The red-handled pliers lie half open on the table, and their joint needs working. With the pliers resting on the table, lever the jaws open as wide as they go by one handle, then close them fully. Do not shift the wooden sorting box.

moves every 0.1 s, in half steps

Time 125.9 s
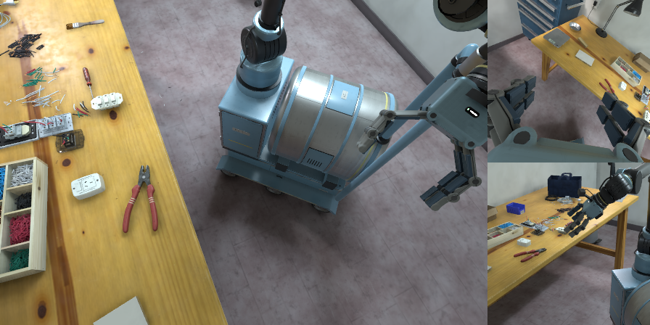C565 R570593291446567450424486564120

R502500499
hold
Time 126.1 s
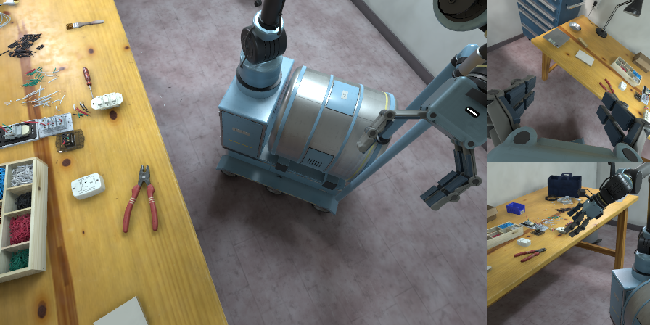C565 R570593291446567450424486564120

hold
hold
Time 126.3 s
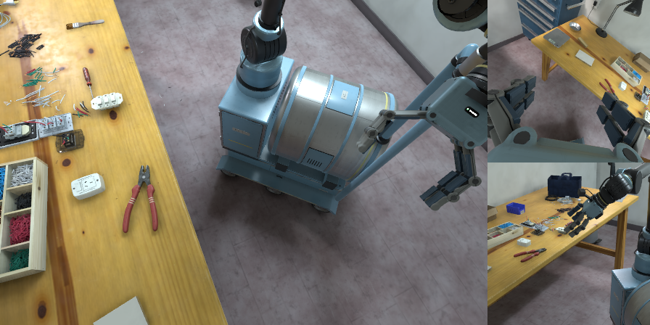C565 R570593291446567450424487564120

hold
hold
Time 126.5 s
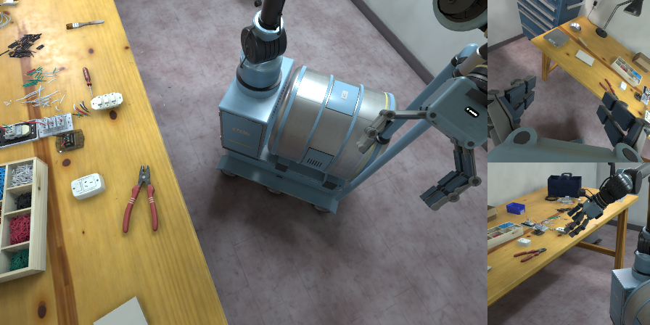C565 R570593291446567450424487564120

hold
R490502503492508492500
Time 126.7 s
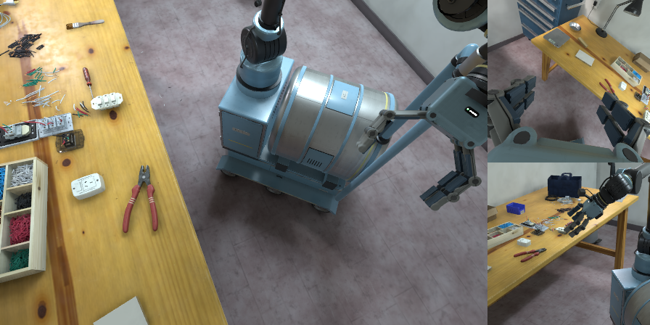C565 R570593291446567450424487564120

R476504504481516482500
R461506508471524470500
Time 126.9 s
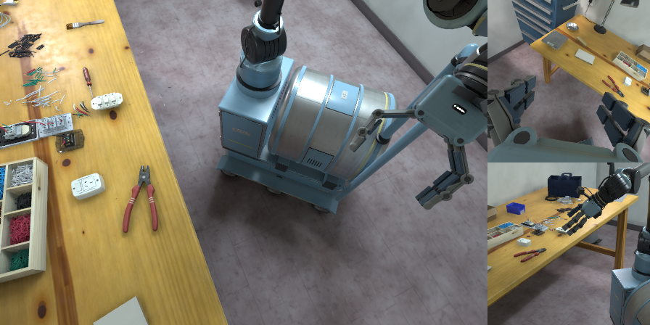C565 R567594292447567448427496569120

R449508512463532462500
R438510515457540454500
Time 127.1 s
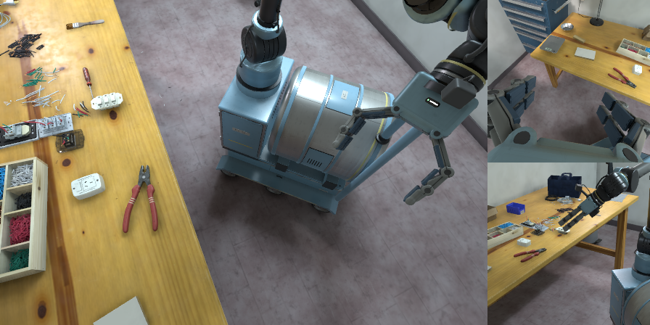C565 R560595294451567444440521577120

R434512516455544448500
R431514514456546444500
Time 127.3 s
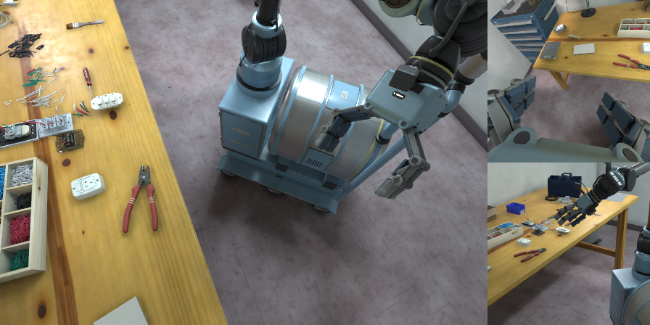C565 R552596295455567441460544580120

R431514514457546441500
R432514516461548440500
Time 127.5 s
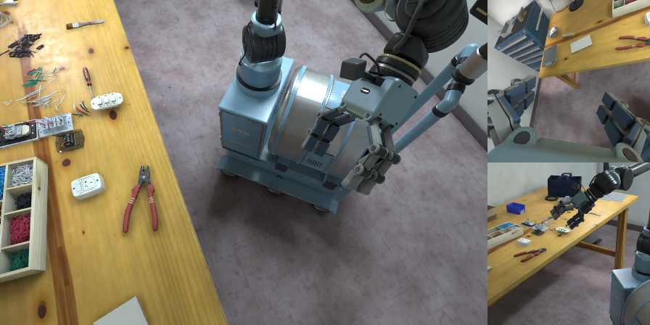C565 R545598297460567438486563577120

R432516516463548440500
R434518516466548441500
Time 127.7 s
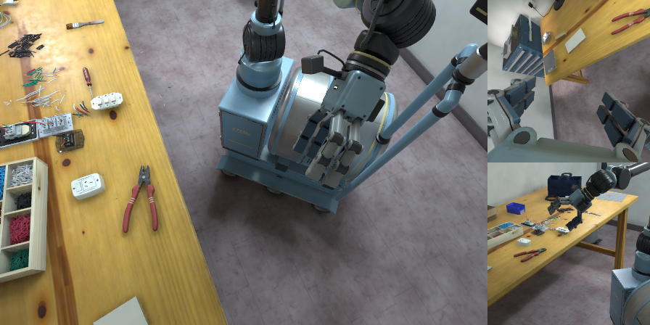C565 R537600299464567435515573567120

R434518516466548441500
R435518513467550438500
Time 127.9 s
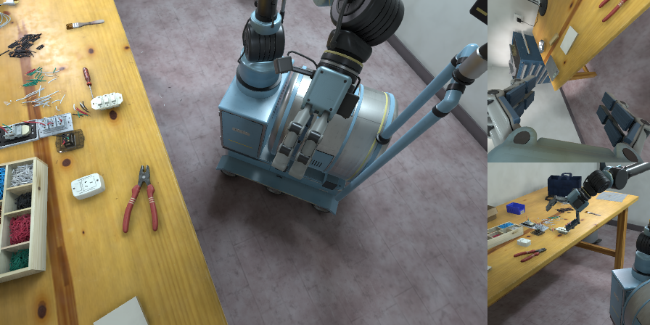C565 R530602300467567433543574553120

R435520513471550437500
R436520515473550437500
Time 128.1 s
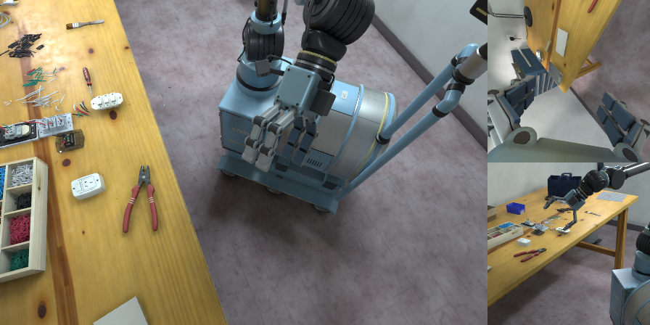C565 R523604302470567432568565535120

R436522515473550437500
R436522515475550436500
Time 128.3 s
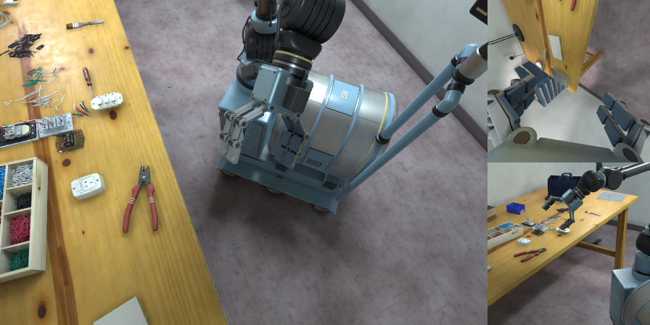C565 R515607303474567430586549514120

R435522513477550436500
R438524515479550435500
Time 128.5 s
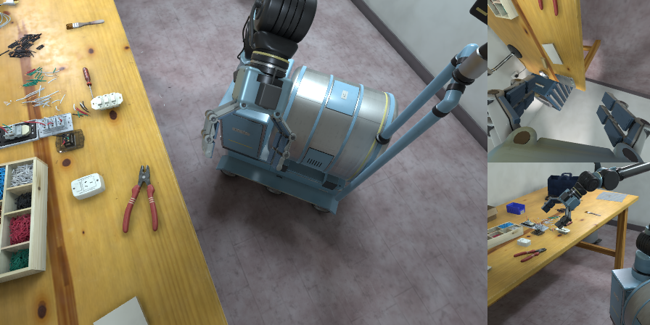C565 R508609305477566429596526494120

R439526512480550435500
R439526512482550434500
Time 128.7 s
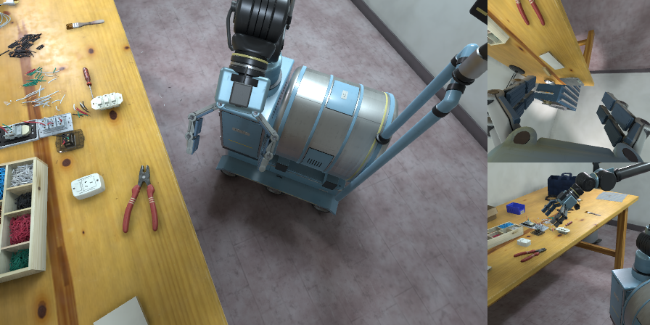C565 R501612306481567428597501475120

R437526513482550434500
R439528512484552434500
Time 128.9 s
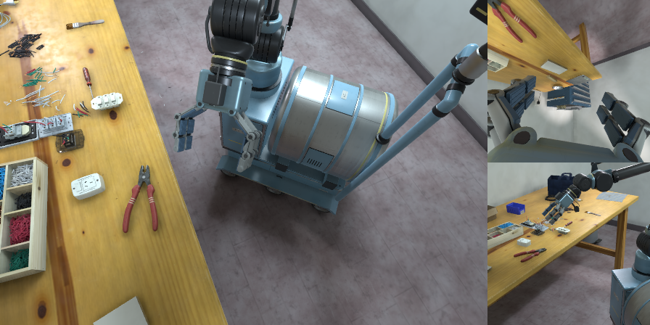C565 R494615308484566427587475458120

R439530512486550433500
R440532510488550433500
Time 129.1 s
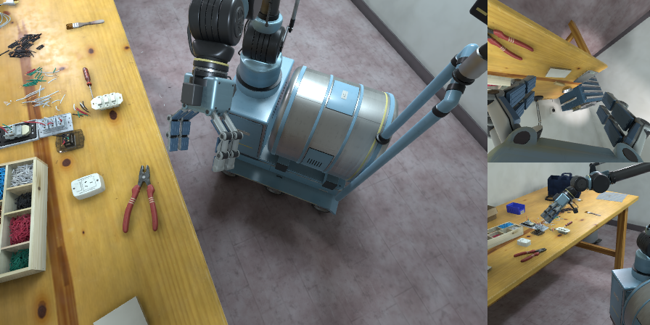C565 R488618309487566426569452445120

R440532510490550432486
R440536510493550434500
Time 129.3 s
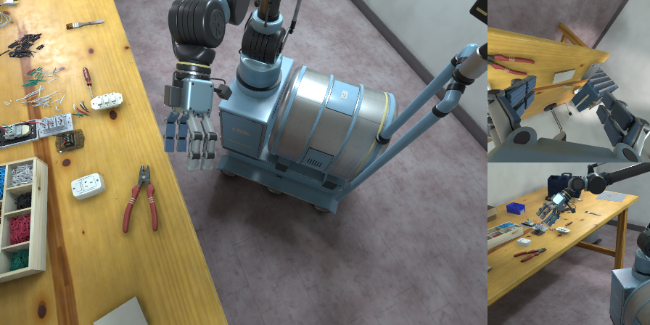C565 R481622311490566426543435437115

R440538510493548434472
R442538509494548431500
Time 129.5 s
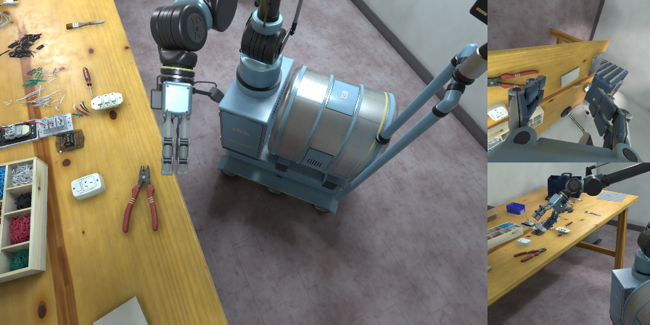C565 R474626312494566425513426434091

R444540509496548431484
R446544508498548430500
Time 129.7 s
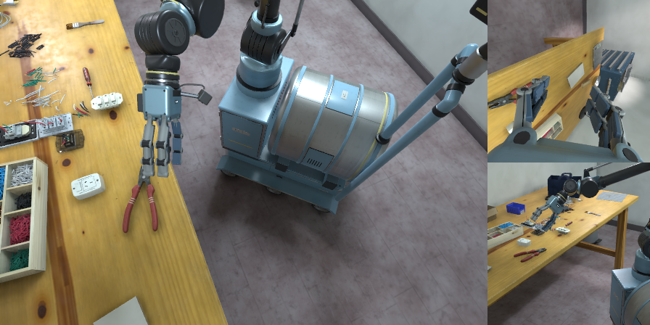C565 R468631313498566425482426436078

R446548508500546430482
R448550506504544429500
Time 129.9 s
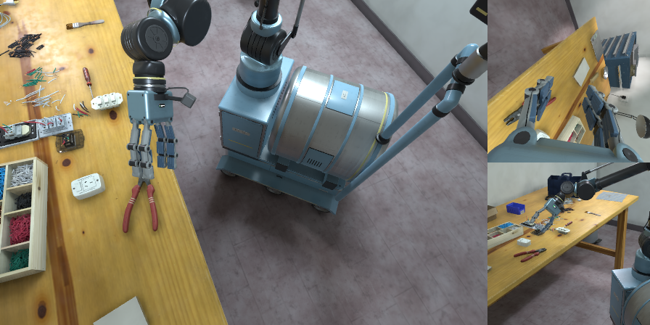C565 R464635314501565424459431440067

R452554505506544428483
R457558501509544427500
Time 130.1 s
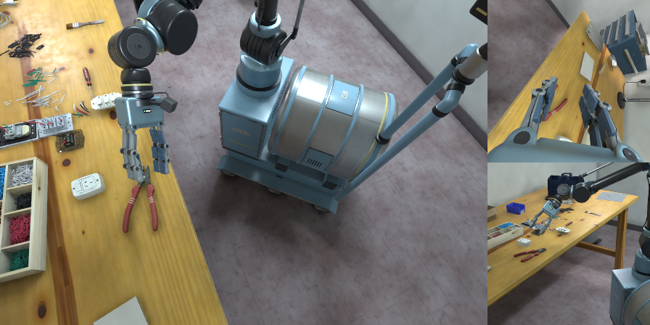C565 R457642314508565425428452450050

R463562500511542427500
R470560498513538434500
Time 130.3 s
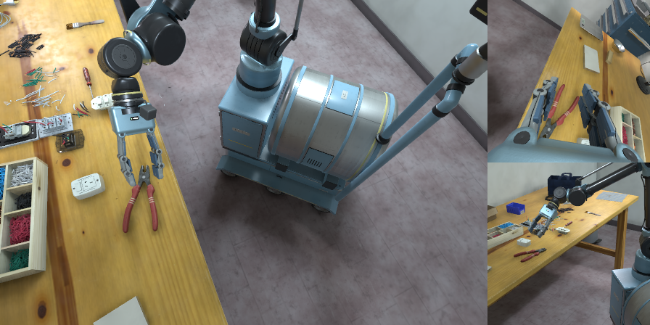C565 R454647314513565425414470458050

R481556497514530444500
R488550495511520464500
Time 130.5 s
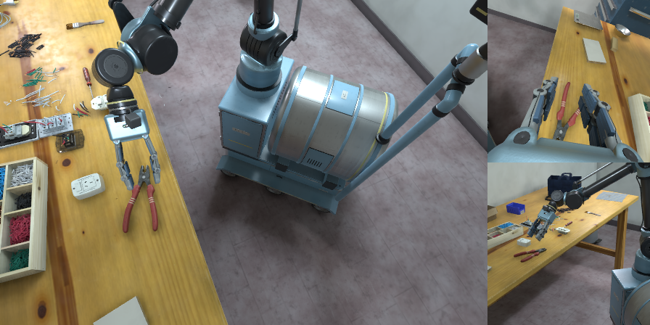C565 R451655314520565427405495470050

R492544494506510482500
R498534494
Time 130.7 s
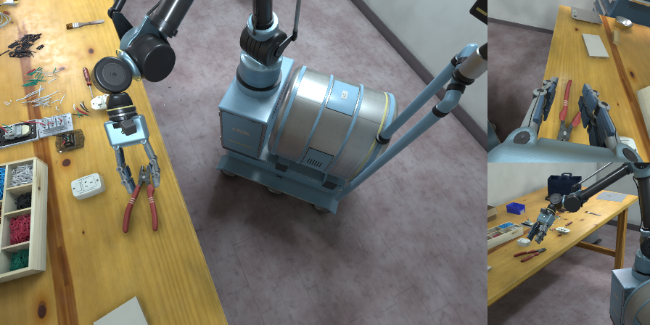C565 R450659313521565427404500472050

R501522496
R503510497
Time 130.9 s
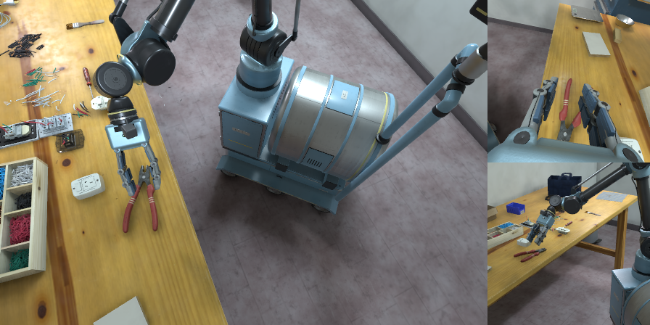C565 R451661313521565427404500472050

hold
hold
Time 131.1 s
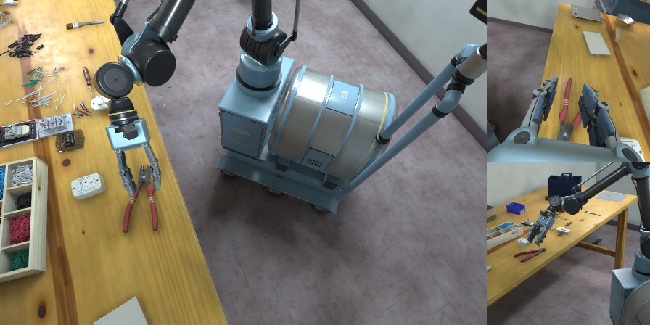C565 R451661313521565427404499472050

hold
hold
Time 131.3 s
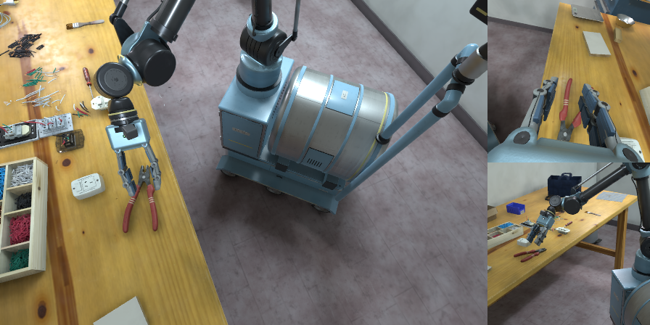C565 R451661313521565427404499472050

hold
R503498497
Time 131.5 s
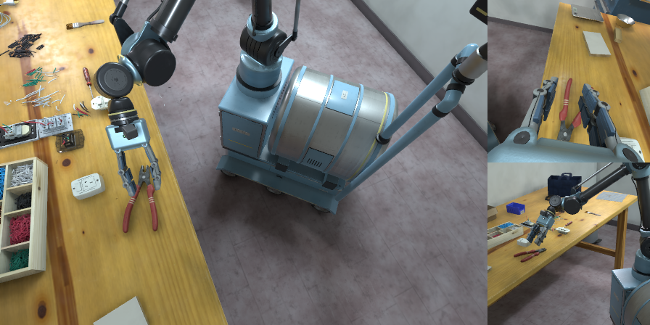C565 R451661313521565427404499472050

hold
hold
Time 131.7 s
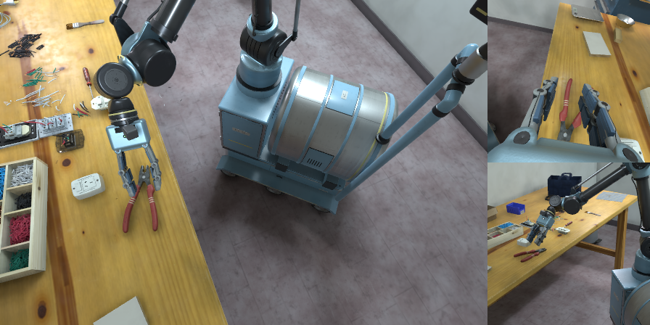C565 R451661313521565427404499472050

R502498499
hold
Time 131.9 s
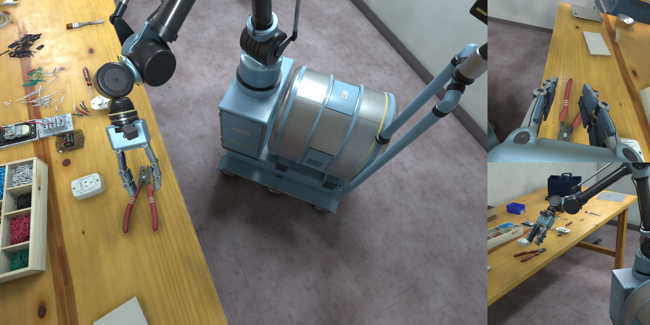C565 R451661313521565427404499472050

hold
hold
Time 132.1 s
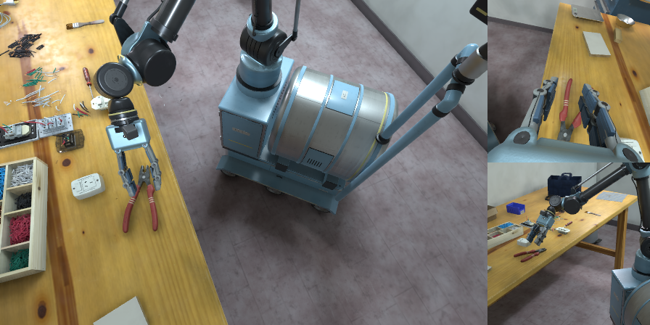C565 R451661313521565427404499472050

hold
hold
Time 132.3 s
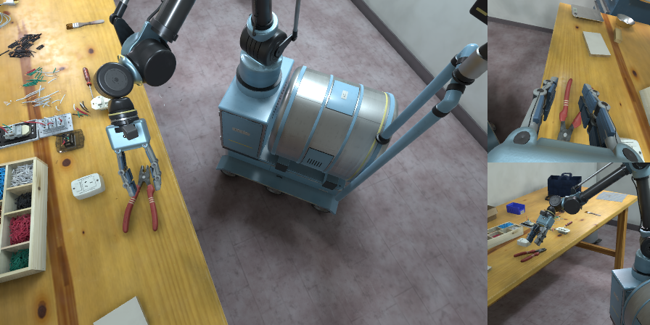C565 R451661313521565427404499472050

hold
hold
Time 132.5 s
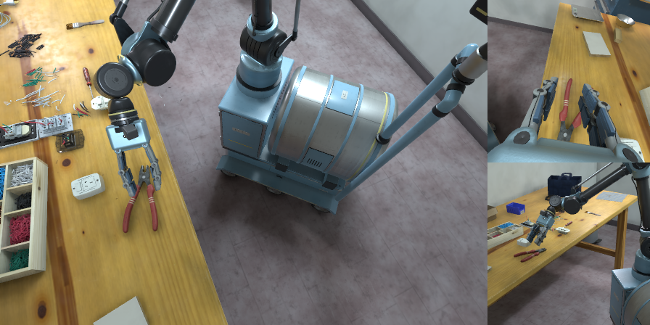C565 R451661313521565427404499472050

R504510491
R505522480
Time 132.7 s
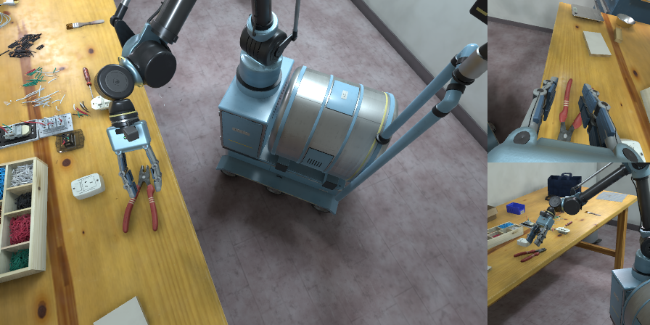C565 R451663312521565427404499472050

R506534467
R507542463
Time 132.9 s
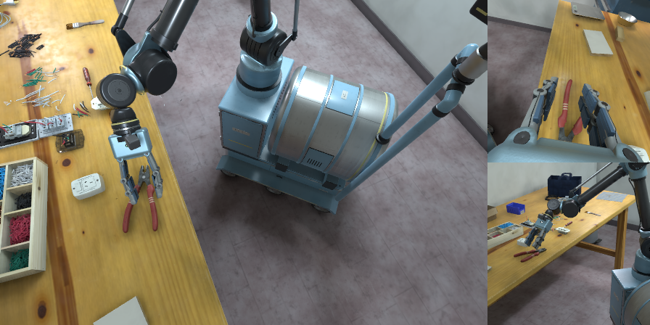C565 R451667308521565427404499472050

R506548461
R503548466500500500488
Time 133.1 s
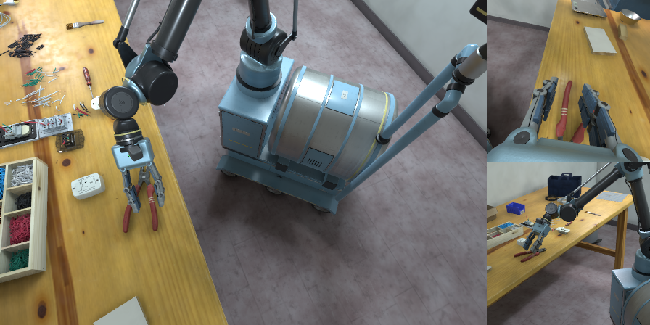C565 R452672304521565427404499472050

R505542472
R507534480
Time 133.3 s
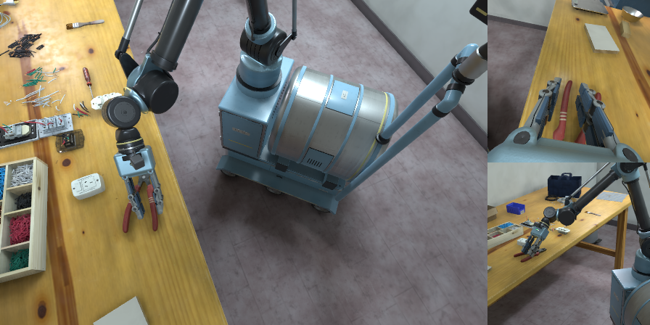C565 R452676302521565427404499472038

R505524488
R503516495
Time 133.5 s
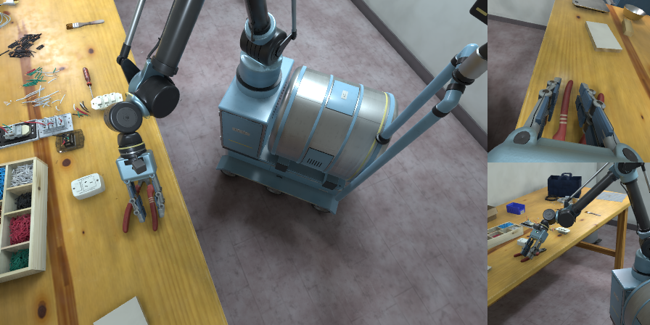C565 R452679300521565427404499472038

R503510497
hold
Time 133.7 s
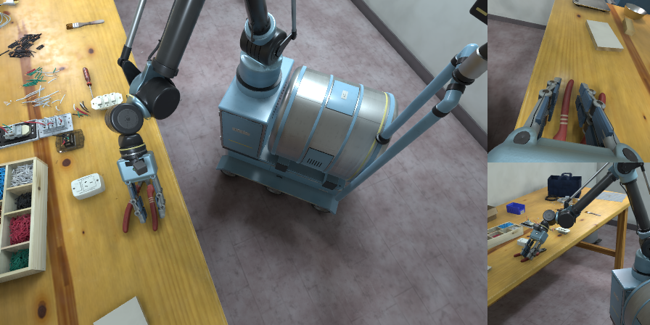C565 R453680300521565427404499472038

hold
R500500500502500499473
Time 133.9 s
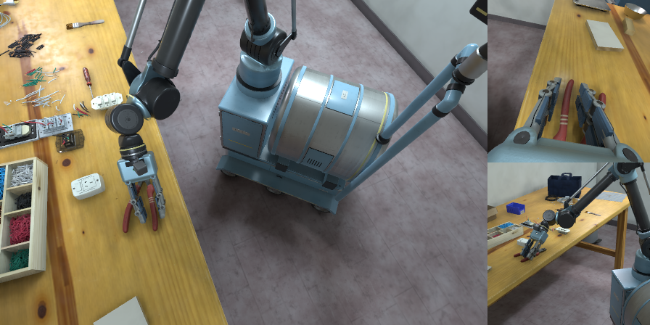C565 R453680300521565427404500472038

hold
R502500499500500500500
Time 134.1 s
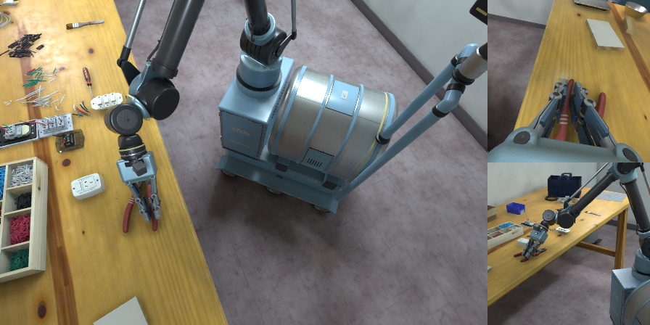C565 R452680300521566428404500472014

hold
hold
